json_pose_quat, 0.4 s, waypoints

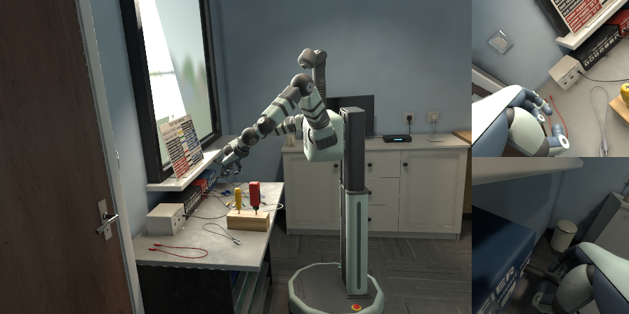R 637 -400 42, 52 -8 -85, -26 -96 -7, 10, tips 14 24 91, 14 55 92, 5 37 62, -8 34 55. L 480 385 306, -3 -17 -98, -99 16 0, 10, tips 15 -24 90, 14 -55 91, 5 -37 62, -8 -34 56. Base. Camera 341 1750 739, 8 -96 -25, -99 -6 -8
{"right": {"position": [0.637, -0.400, 0.042], "rotation": [0.002, 0.953, -0.136, 0.271], "gripper": 0.010, "thumb": [0.014, 0.024, 0.091], "index": [0.014, 0.055, 0.092], "middle": [0.005, 0.037, 0.062], "ring": [-0.008, 0.034, 0.055]}, "left": {"position": [0.480, 0.385, 0.306], "rotation": [0.066, 0.645, -0.759, 0.058], "gripper": 0.010, "thumb": [0.015, -0.024, 0.090], "index": [0.014, -0.055, 0.091], "middle": [0.005, -0.037, 0.062], "ring": [-0.008, -0.034, 0.056]}, "base": [0.000, 0.000, 0.000]}

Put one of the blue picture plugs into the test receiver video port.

{"right": {"position": [0.592, -0.393, 0.096], "gripper": 0.009, "index": [0.014, 0.055, 0.091]}, "left": {"position": [0.481, 0.385, 0.306], "gripper": 0.009, "middle": [0.005, -0.037, 0.063]}}
